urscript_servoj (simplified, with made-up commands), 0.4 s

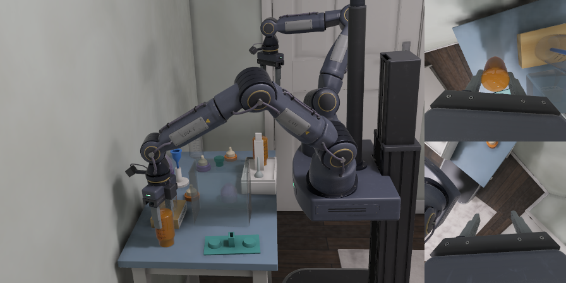R joints -17 -23 -25 111 -29 87 -51, 278 -379 1080, 0 0 -100, 71 -71 0, 70. L joints 15 41 1 73 -22 62 -24, 580 367 885, 0 0 -100, -32 -95 0, 55. Torso joints 487. Base. Camera 249 1444 1571, 15 -91 -38, -99 -13 -7
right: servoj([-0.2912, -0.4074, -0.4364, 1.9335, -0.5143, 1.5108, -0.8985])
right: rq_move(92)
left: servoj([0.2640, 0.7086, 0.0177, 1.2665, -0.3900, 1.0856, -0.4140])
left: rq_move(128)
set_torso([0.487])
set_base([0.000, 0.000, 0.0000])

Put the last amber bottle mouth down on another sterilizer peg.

right: servoj([-0.2911, -0.4087, -0.4353, 1.9340, -0.5147, 1.5120, -0.8978])
left: servoj([0.2281, 0.6120, 0.0396, 1.2321, -0.3842, 1.2217, -0.4766])
left: rq_move(151)
set_base([0.000, 0.000, 0.0001])
